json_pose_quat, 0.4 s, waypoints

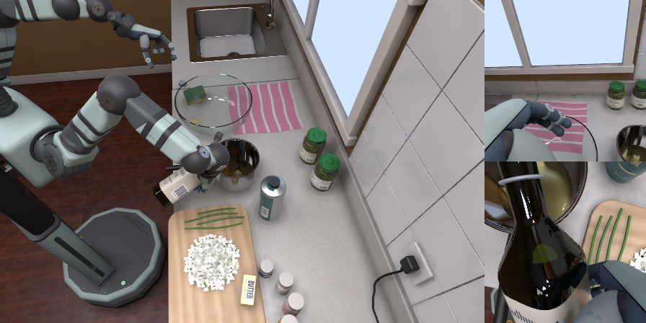R 284 -471 168, -13 86 -50, 5 -50 -86, 61, tips 14 7 105, 18 82 105, 4 81 106, -11 80 102. L 431 -255 404, -19 -60 -78, -98 21 7, 60, tips 13 -3 104, 20 -76 106, 5 -76 106, -8 -34 55. Camera -43 -899 965, 47 34 -81, 60 -80 1
{"right": {"position": [0.284, -0.471, 0.168], "rotation": [0.497, -0.865, -0.053, 0.042], "gripper": 0.061, "thumb": [0.014, 0.007, 0.105], "index": [0.018, 0.082, 0.105], "middle": [0.004, 0.081, 0.106], "ring": [-0.011, 0.080, 0.102]}, "left": {"position": [0.431, -0.255, 0.404], "rotation": [0.279, 0.603, -0.725, 0.181], "gripper": 0.060, "thumb": [0.013, -0.003, 0.104], "index": [0.020, -0.076, 0.106], "middle": [0.005, -0.076, 0.106], "ring": [-0.008, -0.034, 0.055]}}

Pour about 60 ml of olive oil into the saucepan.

{"right": {"position": [0.284, -0.471, 0.172], "rotation": [0.494, -0.867, -0.057, 0.034], "gripper": 0.047, "thumb": [0.017, 0.052, 0.090], "index": [0.017, 0.056, 0.105], "middle": [0.004, 0.058, 0.102], "ring": [-0.011, 0.074, 0.103]}, "left": {"position": [0.432, -0.248, 0.403], "rotation": [0.269, 0.602, -0.730, 0.178], "thumb": [0.012, -0.003, 0.104], "index": [0.020, -0.076, 0.105]}}
